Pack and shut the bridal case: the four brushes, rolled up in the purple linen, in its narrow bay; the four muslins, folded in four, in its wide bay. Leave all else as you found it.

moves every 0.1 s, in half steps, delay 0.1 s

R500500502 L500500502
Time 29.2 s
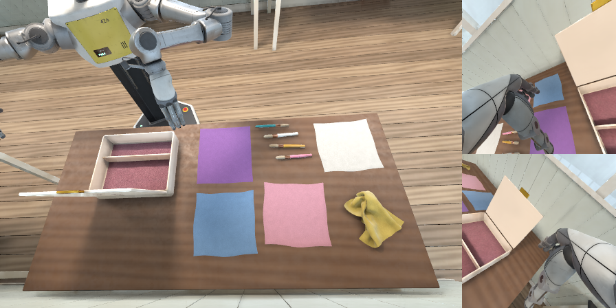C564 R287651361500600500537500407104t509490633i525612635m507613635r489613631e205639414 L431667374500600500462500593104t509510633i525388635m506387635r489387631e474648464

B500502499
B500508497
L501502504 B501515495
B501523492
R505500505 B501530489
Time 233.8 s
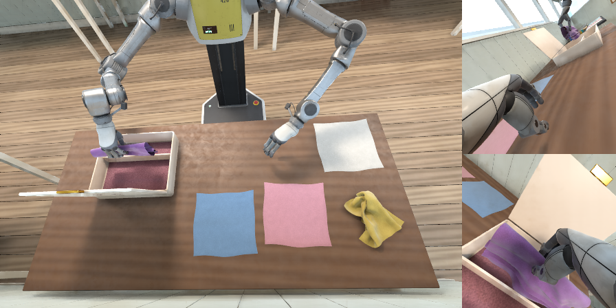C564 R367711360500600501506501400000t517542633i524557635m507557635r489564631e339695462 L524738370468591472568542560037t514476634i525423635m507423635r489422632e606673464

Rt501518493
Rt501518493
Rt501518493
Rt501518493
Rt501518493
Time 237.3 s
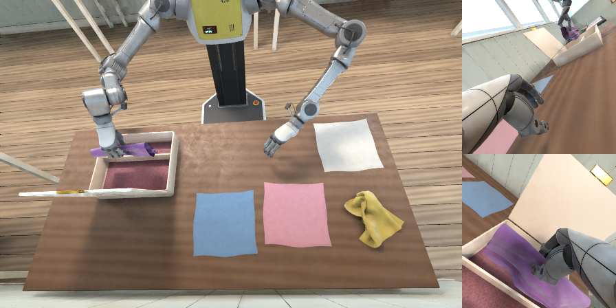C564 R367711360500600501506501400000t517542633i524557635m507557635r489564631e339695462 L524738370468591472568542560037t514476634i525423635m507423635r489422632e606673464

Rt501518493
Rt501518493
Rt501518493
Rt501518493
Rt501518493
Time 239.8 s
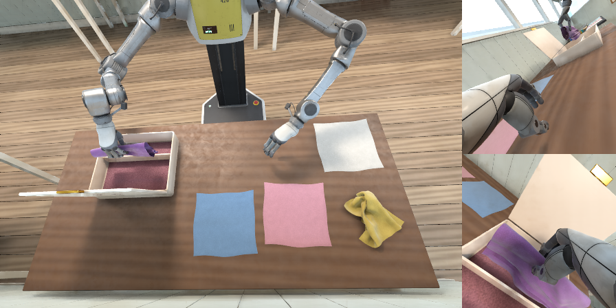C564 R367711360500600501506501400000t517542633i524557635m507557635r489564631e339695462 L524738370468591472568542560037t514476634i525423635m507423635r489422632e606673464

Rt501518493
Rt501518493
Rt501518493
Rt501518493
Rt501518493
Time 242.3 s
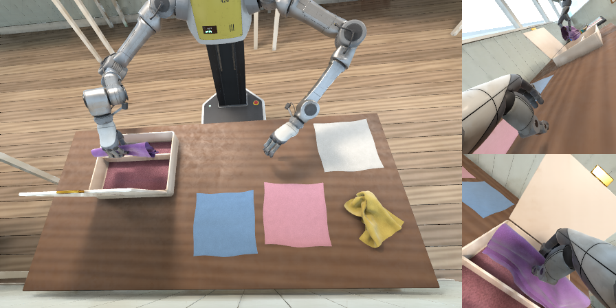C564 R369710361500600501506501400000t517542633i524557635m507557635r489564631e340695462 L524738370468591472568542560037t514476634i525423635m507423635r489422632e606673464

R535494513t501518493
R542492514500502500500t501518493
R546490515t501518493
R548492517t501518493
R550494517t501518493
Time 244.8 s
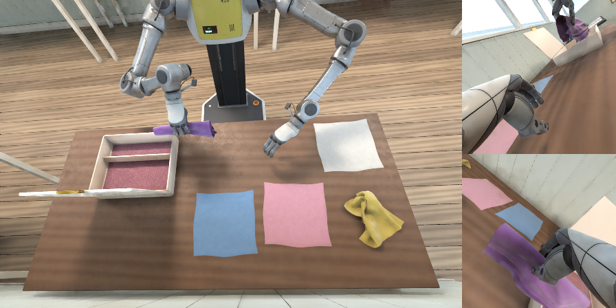C564 R435708383500600501505501400000t517542633i524557635m507557635r489564631e365703444 L524738370468591472568542560037t514476634i525423635m507423635r489422632e606673464

R548502521t501518493e512470475
R548504521t501518493e511472477
R548506521t501518493e513472478
R548512521t501518493e515476478
R546516520t502518493e519488482
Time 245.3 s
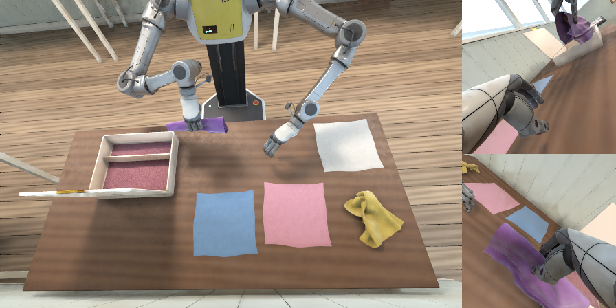C564 R450710388499600501505501400000t517542633i524557635m507557635r489564631e370694436 L524738370468591472568542560037t514476634i525423635m507423635r489422632e606673464

R544522520t502518493e528504488
R540526520t502518493
R538530519t501518493
R538532519t501518493
R536536517t502518493
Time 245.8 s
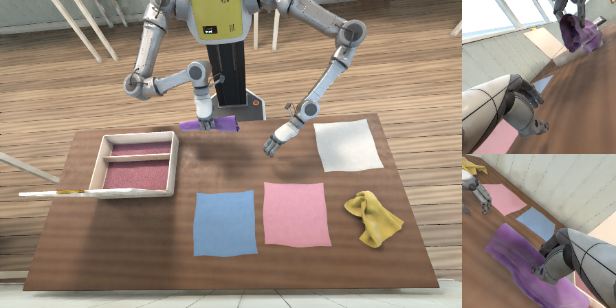C564 R461717393500600501505501400000t517542633i524557635m507557635r489564631e378698434 L524738370468591472568542560037t514476634i525423635m507423635r489422632e606673464

R534538515t502518493
R529540512t502518493
R523542507t502518493
R516540502t502518493
R508536499t502518493
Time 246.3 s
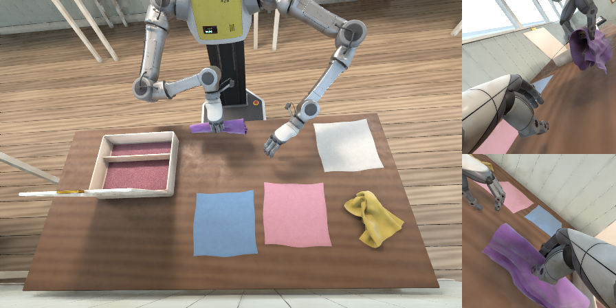C564 R469728395500600501505501400000t517542633i524557635m507557635r489564631e384704436 L524738370468591472568542560037t514476634i525423635m507423635r489422632e606673464

R502528498t502518493
R500516498t501518493e498502502
R500508498t501518493e498498500
R498504500t502518493e498498500
R498506500t502518493e498500500
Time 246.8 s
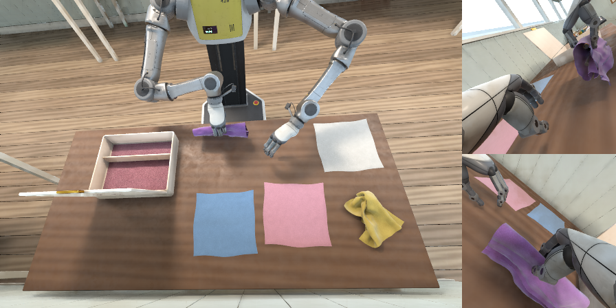C564 R469732394500600501505501400000t517542633i524557635m507557635r489564631e384705437 L525738370468591472568542560037t514476634i525423635m507423635r489422632e606673464

R499508496t502518493
R499508494t502518493
R499510492t502518493
R499512490t502518493
R499514490t502518493
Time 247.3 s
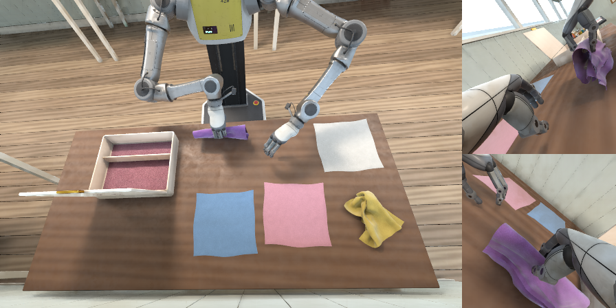C564 R469735392500600501505501400000t517542633i524557635m507557635r489564631e384706437 L524738370468591472568542560037t514476634i525423635m507423635r489422632e606673464

R499514490498500500500t502518493
R499514490t502518493
R499514490t502518493
R499514490t502518493
R499514490t502518493
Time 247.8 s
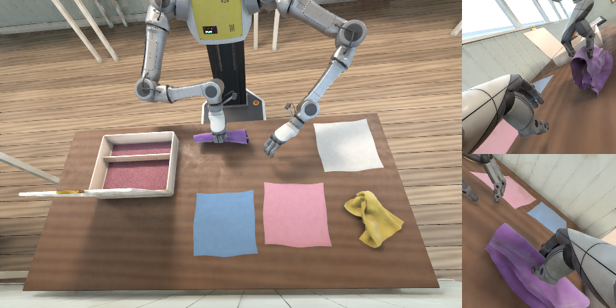C564 R469739388500600501505501400000t517542633i524557635m507557635r489564631e384706437 L524738370468591472568542560037t514476634i525423635m507423635r489422632e606673464

R499512490t502518493
R499512490t502518493
R499514490t502518493
R499514492t502518493
R499514492t502518493e505510507
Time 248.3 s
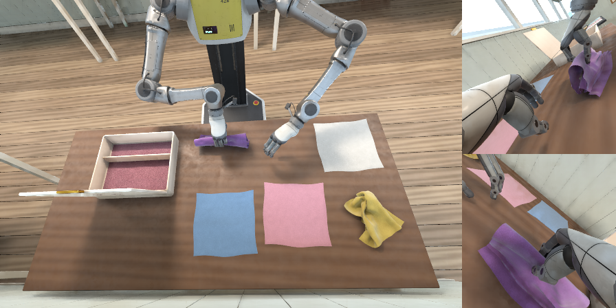C564 R469743385500600501505501400000t517542633i524557635m507557635r489564631e385707438 L524738370468591472568542560037t514476634i525423635m507423635r489422632e606674464

R499514490t502518493e507512507
R499514490t502518493
R499512492t502518493
R499510496t502518493
R498508498t502518493
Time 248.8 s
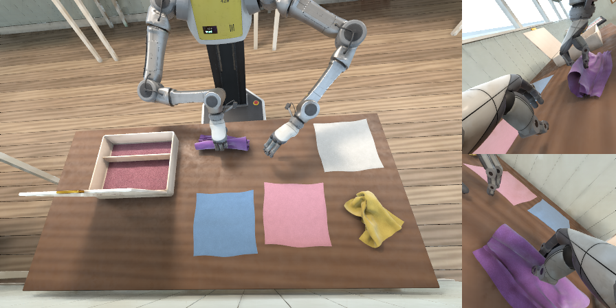C564 R470746383500600501505501400000t517542633i524557635m507557635r489564631e386709439 L524738370468591472568542560037t514476634i525423635m507423635r489422632e606674464

R498506498t501518493
Rt501518493
Rt501518493
R500502502t501518493
Rt501518493
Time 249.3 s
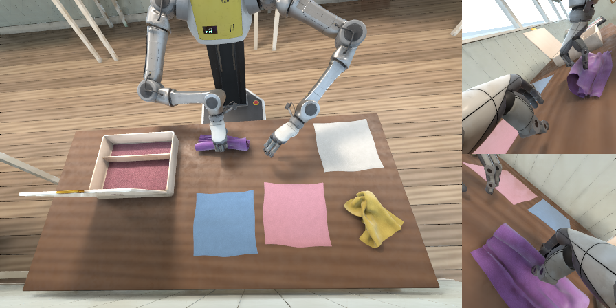C564 R470747382500600500505501400000t517542633i524557635m507557635r489564631e386709439 L524738370468591472568542560037t514476634i525423635m507423635r489422632e606673464

Rt501518493
Rt501518493
Rt501518493
Rt501518493
Rt501518493
Rt501518493
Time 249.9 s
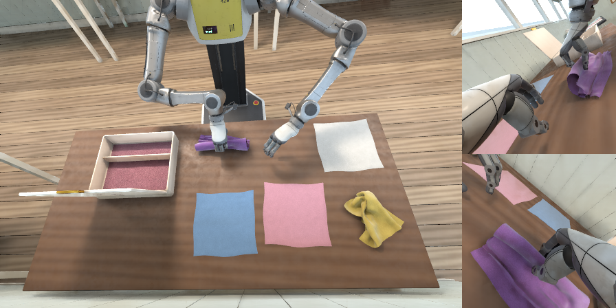C564 R470747382500600500505500400000t517542633i524557635m507557635r489564631e386709439 L524738370468591472568542560037t514476634i525423635m507423635r489422632e606673464

Rt501518493
Rt501518493
Rt501518493
Rt501518493
Rt501518493
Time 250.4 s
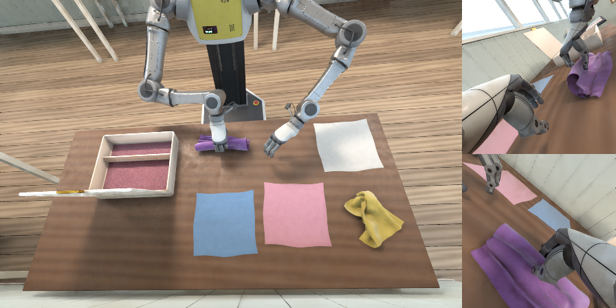C564 R470747382500600500505500400000t517542633i524557635m507557635r489564631e386709439 L524738370468591472568542560037t514476634i525423635m507423635r489422632e606673464

Rt501518493
Rt501518493
Rt501518493
Rt501518493
Rt501518493
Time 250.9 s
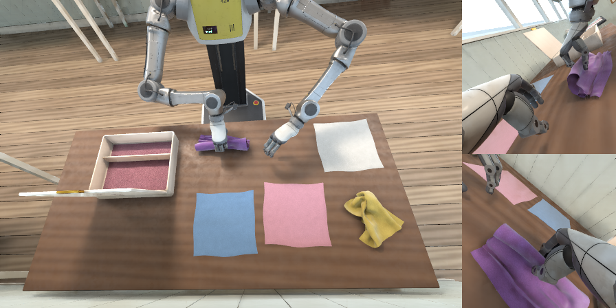C564 R470747382500600500505500400000t517542633i524557635m507557635r489564631e386709439 L524738370468591472568542560037t514476634i525423635m507423635r489422632e606673464

Rt501518493
Rt501518493
Rt501518493
Rt501518493
Rt501518493
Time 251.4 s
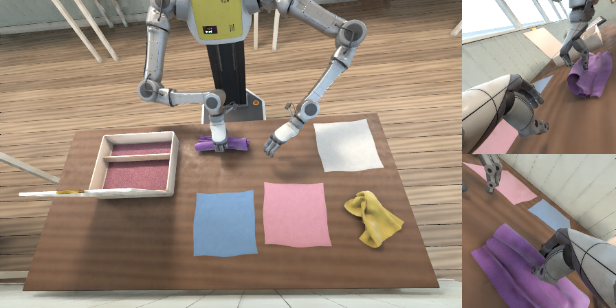C564 R470747382500600500505500400000t517542633i524557635m507557635r489564631e386709439 L524738370468591472568542560037t514476634i525423635m507423635r489422632e606673464

Rt501518493
Rt501518493
Rt501518493
Rt501518493
Rt501518493
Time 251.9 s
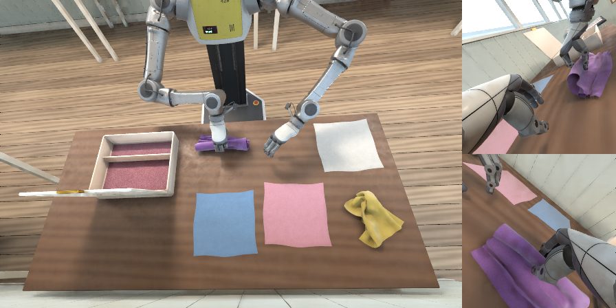C564 R470747382500600500505500400000t517542633i524557635m507557635r489564631e386709439 L524738370468591472568542560037t514476634i525423635m507423635r489422632e606673464

Rt501518493
Rt501518493
Rt501518493
Rt501518493
Rt501518493
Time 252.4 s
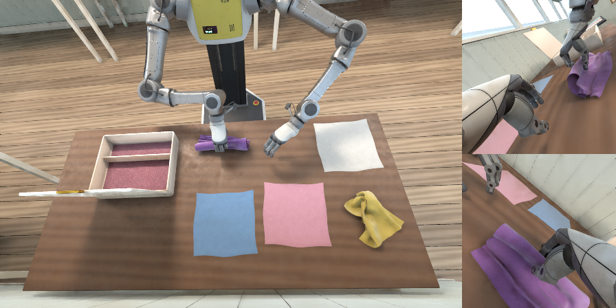C564 R470747382500600500505500400000t517542633i524557635m507557635r489564631e386709439 L524738370468591472568542560037t514476634i525423635m507423635r489422632e606673464

Rt501518493
Rt501518493
Rt501518493
Rt501518493
Rt501518493
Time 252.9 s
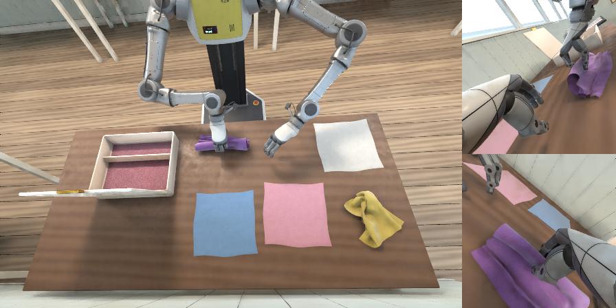C564 R470747382500600500505500400000t517542633i524557635m507557635r489564631e386709439 L524738370468591472568542560037t514476634i525423635m507423635r489422632e606673464

Rt501518493
Rt501518493
Rt501518493
Rt501518493
Rt501518493
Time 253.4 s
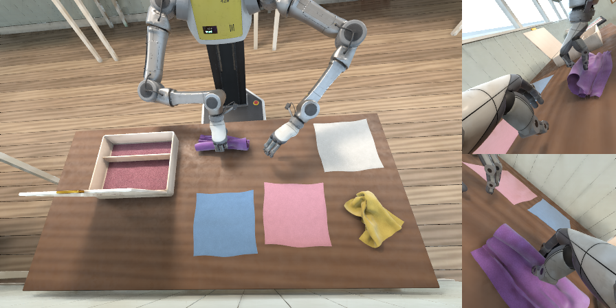C564 R470747382500600500505500400000t517542633i524557635m507557635r489564631e386709439 L524738370468591472568542560037t514476634i525423635m507423635r489422632e606673464

Rt501518493
Rt501518493
Rt501518493
Rt501518493
Rt501518493
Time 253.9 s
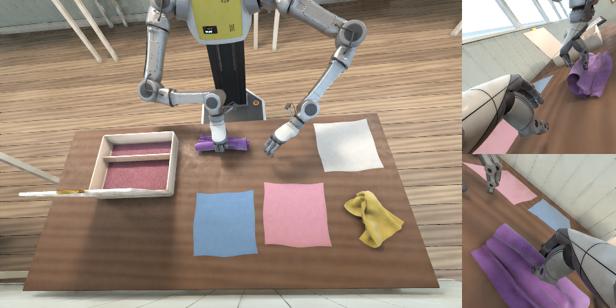C564 R470747382500600500505500400000t517542633i524557635m507557635r489564631e386709439 L524738370468591472568542560037t514476634i525423635m507423635r489422632e606673464

Rt501518493
Rt501518493
Rt501518493
Rt501518493
Rt501518493
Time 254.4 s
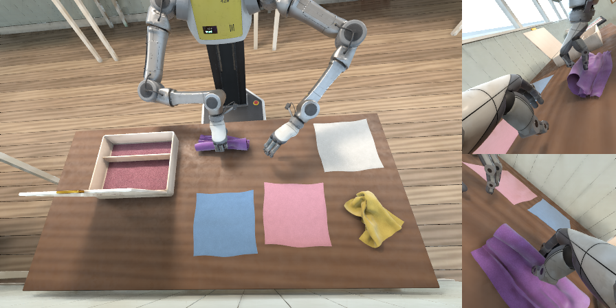C564 R470747382500600500505500400000t517542633i524557635m507557635r489564631e386709439 L524738370468591472568542560037t514476634i525423635m507423635r489422632e606673464

Rt501518493
Rt501518493
Rt501518493
Rt501518493
Rt501518493
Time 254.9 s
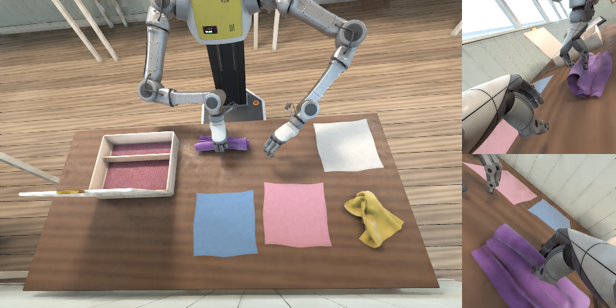C564 R470747382500600500505500400000t517542633i524557635m507557635r489564631e386709439 L524738370468591472568542560037t514476634i525423635m507423635r489422632e606673464

Rt501518493
Rt501518493
Rt501518493
Rt501518493
Rt501518493
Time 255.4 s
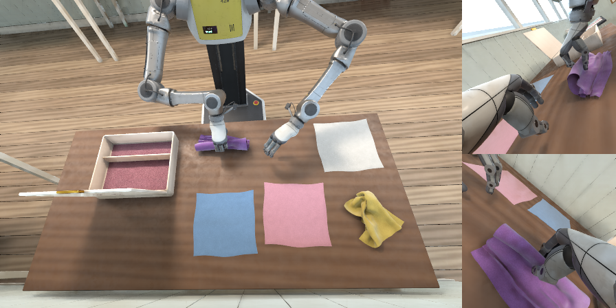C564 R470747382500600500505500400000t517542633i524557635m507557635r489564631e386709439 L524738370468591472568542560037t514476634i525423635m507423635r489422632e606673464

Rt501518493
Rt501518493
Rt501518494
Rt501518494
Rt502518493
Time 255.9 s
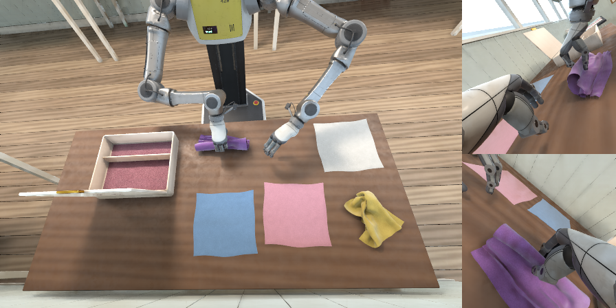C564 R470747382500600500505500400000t517542633i524557635m507557635r489564631e386709439 L524738370468591472568542560037t514476634i525423635m507423635r489422632e606673464

Rt502518493
Rt502518493
Rt502518493
Rt502518493
Rt502518493
